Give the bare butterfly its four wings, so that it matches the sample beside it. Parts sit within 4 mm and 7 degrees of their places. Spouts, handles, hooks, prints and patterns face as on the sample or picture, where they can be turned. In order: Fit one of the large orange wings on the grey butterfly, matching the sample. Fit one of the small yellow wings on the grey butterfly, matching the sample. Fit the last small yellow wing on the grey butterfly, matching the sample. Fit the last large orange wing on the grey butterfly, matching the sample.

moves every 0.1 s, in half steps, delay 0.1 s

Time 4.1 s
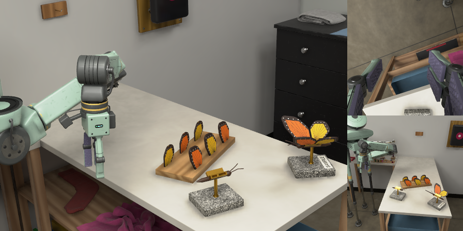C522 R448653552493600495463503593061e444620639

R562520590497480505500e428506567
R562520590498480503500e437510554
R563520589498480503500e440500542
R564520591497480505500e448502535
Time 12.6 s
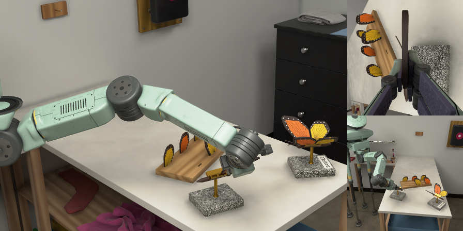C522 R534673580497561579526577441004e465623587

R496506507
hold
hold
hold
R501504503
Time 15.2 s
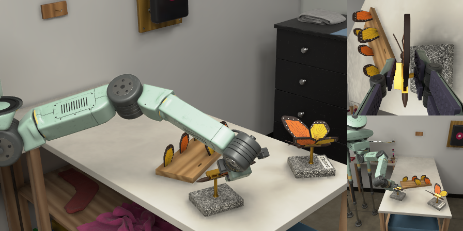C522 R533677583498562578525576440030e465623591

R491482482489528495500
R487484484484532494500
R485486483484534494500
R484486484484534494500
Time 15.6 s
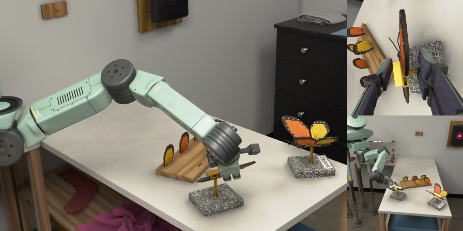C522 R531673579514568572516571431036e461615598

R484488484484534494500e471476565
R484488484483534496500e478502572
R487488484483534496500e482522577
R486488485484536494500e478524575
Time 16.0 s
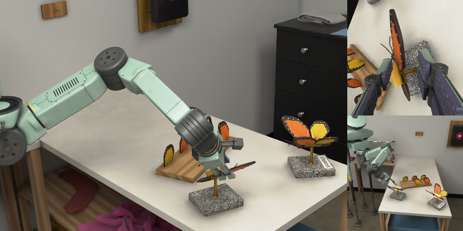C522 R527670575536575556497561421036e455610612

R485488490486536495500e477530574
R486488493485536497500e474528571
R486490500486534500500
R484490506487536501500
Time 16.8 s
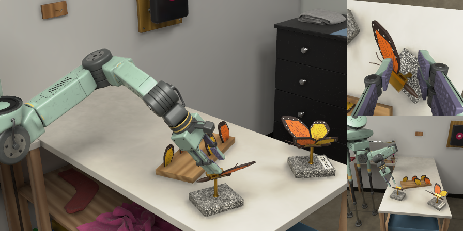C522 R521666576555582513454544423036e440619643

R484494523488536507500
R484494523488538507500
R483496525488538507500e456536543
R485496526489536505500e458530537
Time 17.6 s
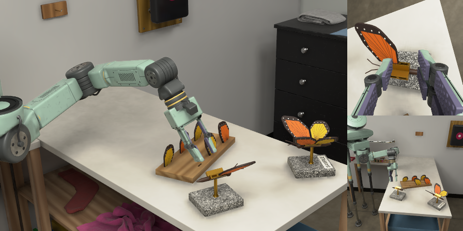C522 R514663586545586474418528451036e423634661

R474508550493538510500
R471514560496536509500
R469518571496538509500
R466522579498538511500
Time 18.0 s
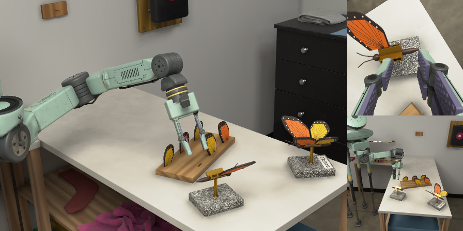C522 R508665599528586458405520478036e417643665

R465524580499538512500
R464524582499538512500
R464524582499536512500
R463526586499536512500e494496506
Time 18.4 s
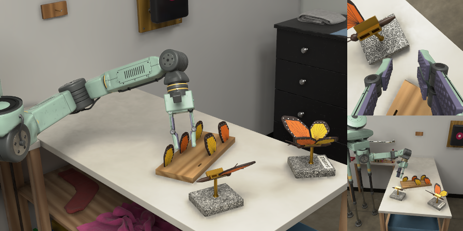C522 R500670617508587451401512505036e414649667

R463526586500538510500e491464503
R465526585500538510500e490442500
R465522580500536510500e501440496
R470520574500532510500e506452492
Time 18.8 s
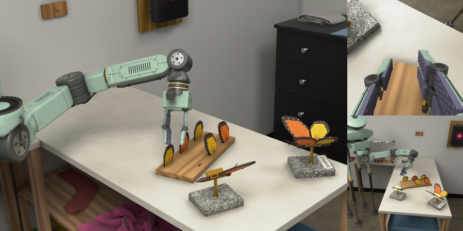C522 R492676635488586450405505532036e412643668

R476516561502526508500e514460490
R482512541501518506500e510474492
R490506522501510503500e505488496
R496502509502504501500e504492498
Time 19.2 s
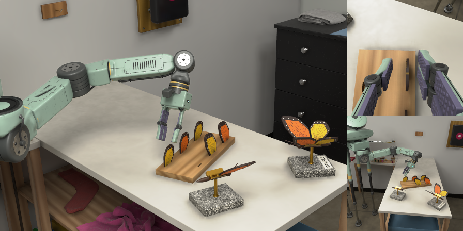C522 R488679646475585453412500547036e413635666

Re503500499
hold
hold
R500516500500500500492e498492499
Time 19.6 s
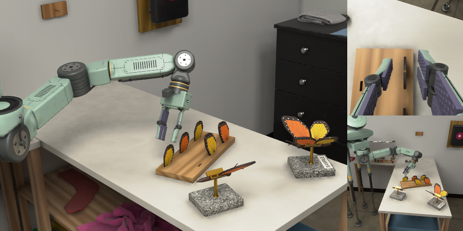C522 R487679647475585454412500548036e413635666

R500536500500500500481e498488499
R500556500
R500566500
R500560500501500498500
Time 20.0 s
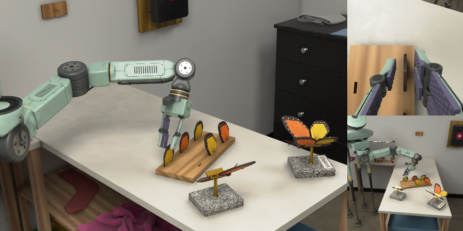C522 R487687647474585454412500548022e413635666

R500540500
R500520500
hold
hold
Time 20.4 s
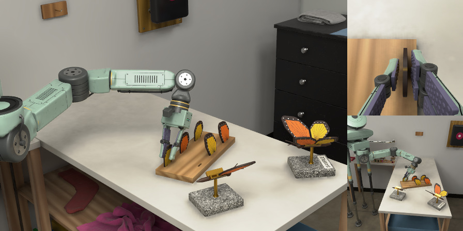C522 R487695647475585454412500548017e413639667

R500498500500500500483
hold
hold
hold
hold
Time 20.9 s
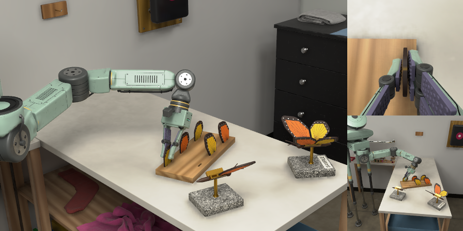C522 R487695647475585454412500548005e413639667

hold
hold
hold
R500484500
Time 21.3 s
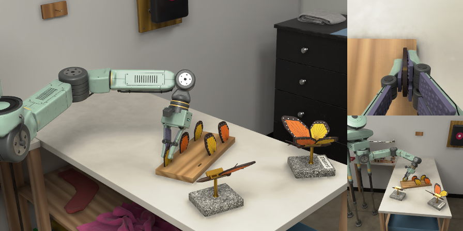C522 R487695647475585454412500548004e413639667

R502466497
R517456482500492500500
R533454465500480500500
R548460450502470501500
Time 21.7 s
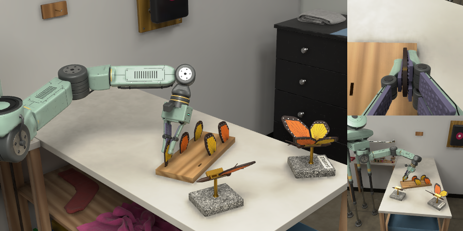C522 R489689646476585454411500546004e413637666

R552468441501464498500e511474491
R550472440503462495500
R544474445506462492500
R534476453508462488500
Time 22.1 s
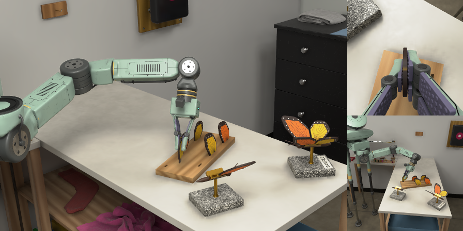C522 R498682635486586451404500527004e416631664

R526478457509462487500
R521478461510464485500
R519480465510464485500
R519482465512464486500
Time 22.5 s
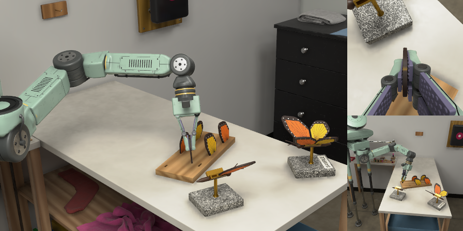C522 R506677624509590457400508496004e411624665

R518480466512466486500e482476498
R519480465512466486500e489496502
R519480465510464485500e497500501
R517480463510464485500e504498498
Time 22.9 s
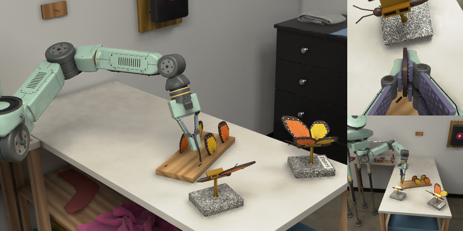C522 R510672617528591470406520472004e407619664

R517480463512464486500e513498495
R518480466511466488500e523500491
R519480465511466488500e532502488
R519478465512464486500e542506485
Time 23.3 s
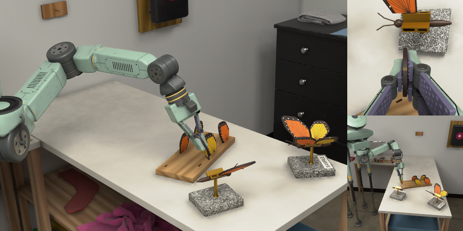C522 R513668609543589487419532451004e409618663

R518480466512464486500e548504479
R517480463512464486500e551494471
R517480463512464486500e560498465
R516478465512464486500e566508463
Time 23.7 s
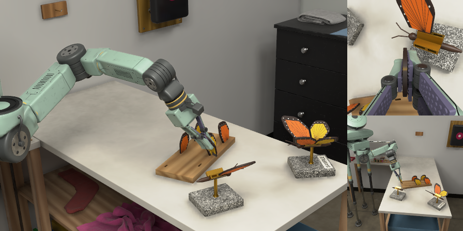C522 R517664602552586504435542437004e419618658

R516480465512464486500e566500455
R517480463513464485500e562480443
R517478463513464485500e562480436
R516478465512466486500e560482432
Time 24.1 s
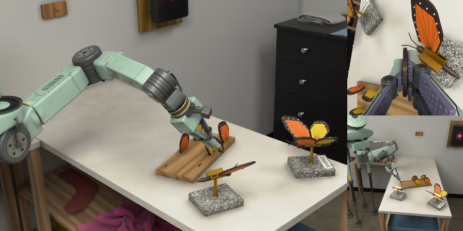C522 R521660595556579526458554427004e433617649

R516482465512466489500
R514486466512464489500
R511492462512464489500
R507504461514464490500
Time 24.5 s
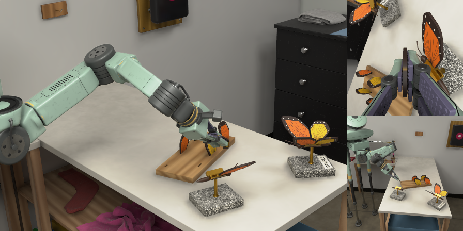C522 R524655586553569550487565425004e445613633

R501516460514464493500
R496530456514464497500
R493542457512464501500e540508401
R490554462512466501500e525492399
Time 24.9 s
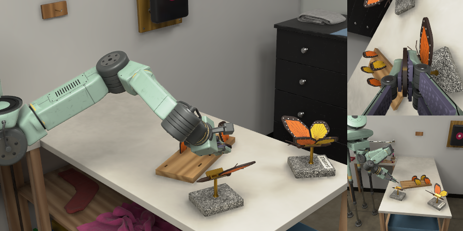C522 R525658577539560569510572431004e457615613

R484556470511468502500e517492407
R484554492508476503500e511506447
R485546514503486502500e506512492
R490532522
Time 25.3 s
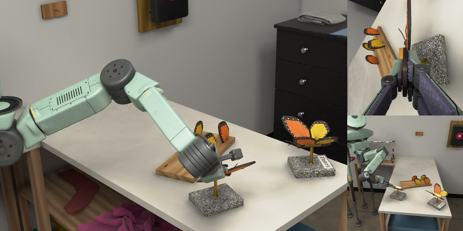C522 R522670571521554581524578442004e461614595

R494516516
R498506506
hold
hold
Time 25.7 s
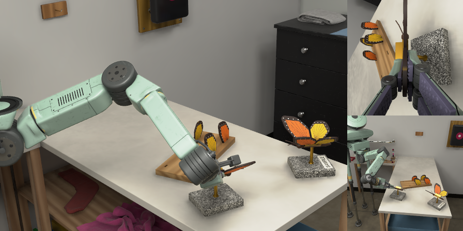C522 R521675575519554582525578443004e461616597

hold
R499502504499500497500
R499504509498500496500
R497506512
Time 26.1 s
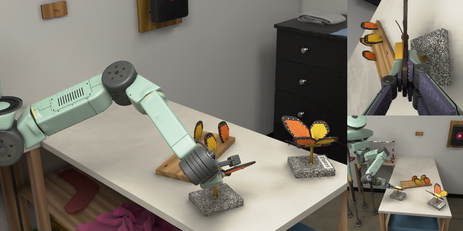C522 R521675575520554582526578442004e461616598

R496508509
R498506506
hold
hold
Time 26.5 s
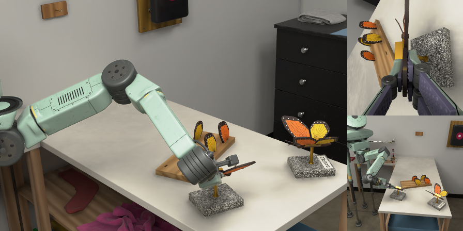C522 R520676577520555581527577442004e461616600

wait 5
R498504506
R495508511
R495510511
R495510511
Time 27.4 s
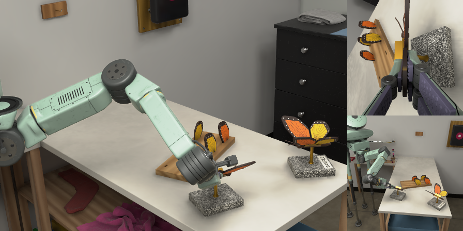C522 R520677578521555581526577442004e460616601

R497506508
hold
hold
R501504503500500500510
hold
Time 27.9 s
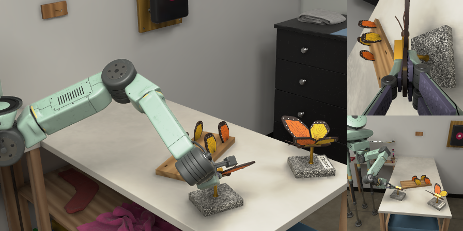C522 R519678579521555581527577442004e460616602

hold
hold
R498498499
hold
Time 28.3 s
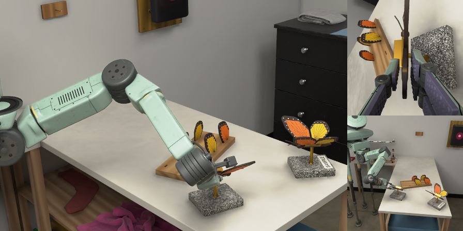C522 R519678580521554581527577442016e460616602

R502494494500500500520
R507484483
R504470466496508502500
R498454450491518506500
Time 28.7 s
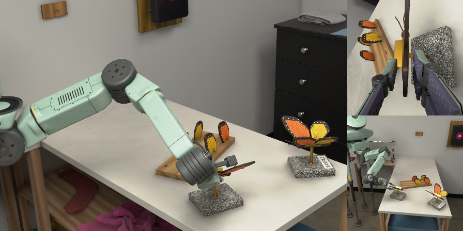C522 R520677578521555581527577442026e460616601

R492446444489526509500
R488442443489532512500
R486450459490534515500
R488460482492534516500
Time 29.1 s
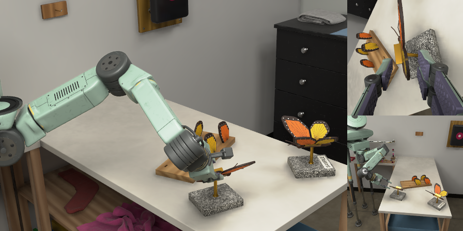C522 R519668568529561574514574434036e457609600

R491476510493534517500e478486555
R494486534497534519500e480506576
R497498558498532521500e473510586
R496508577501532520500e468520594
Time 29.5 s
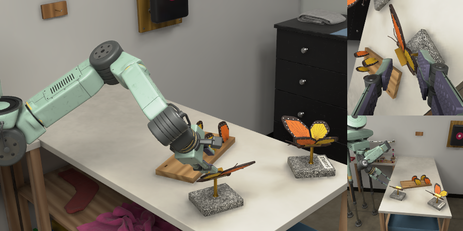C522 R516660568539569560483570431036e452605611

R497512587504530519500e464528596
R497516594504530522500e456524593
R498516595504532522500
R498516595504534522500e446528584
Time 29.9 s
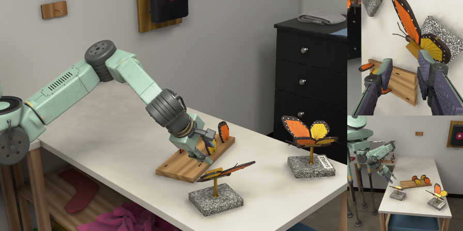C522 R515662585541575552457566439036e444609631

R498516593505532521500e452546578
R498518595504532522500e446540572
R498516595504532522500
R498514593505532521500
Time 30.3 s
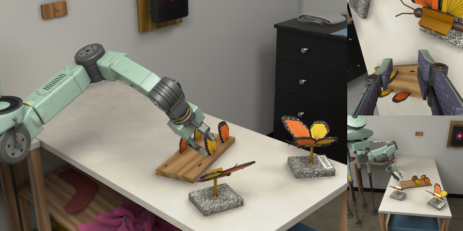C522 R515666606541580544434559454036e432617649

R497516594505532521500
R497516594504532522500
R498516593504532522500
R498514593505532521500
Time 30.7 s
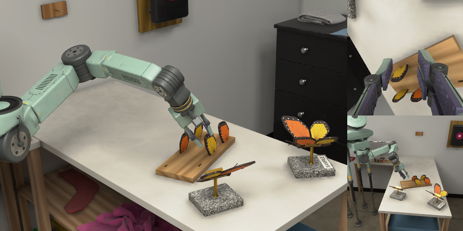C522 R514669626537585538416548474036e420620658

R497516594505532521500
R497516594505534521500
R496516592504532522500e477522516
R497514594504532522500
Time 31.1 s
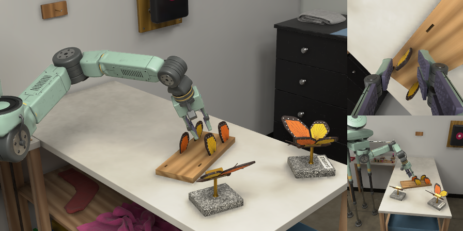C522 R514672644533589533407537494036e412623664

R497516594504534522500
R497514594505532521500
R497516594505532521500
R497516594505532521500
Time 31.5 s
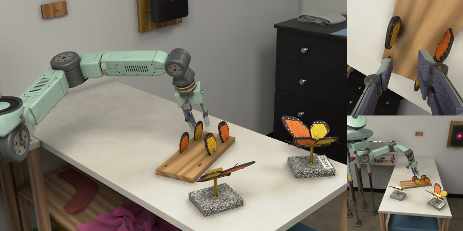C522 R513675667525593528404519521036e410627666

R497516590504532519500
R498512581505528518500
R499510567505522513500
R499508545503516509500
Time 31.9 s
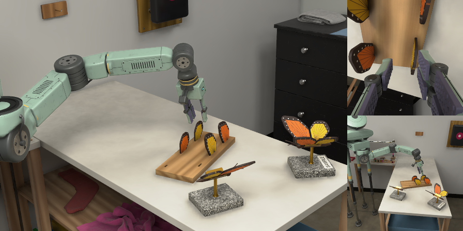C522 R513679686517595525409505542036e413629665

R499504523503510507500
hold
R502500501
hold
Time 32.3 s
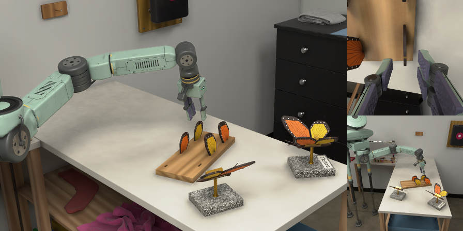C522 R513680692514596526413499550036e415630664

R500500500
R498508499500500500492
R498522499499498497500
R498544499499498497481
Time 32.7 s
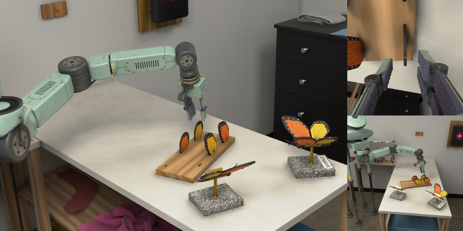C522 R513680692514596526413499550036e415630664

R499562497
R498566499
R500550500498500499500
R500528500
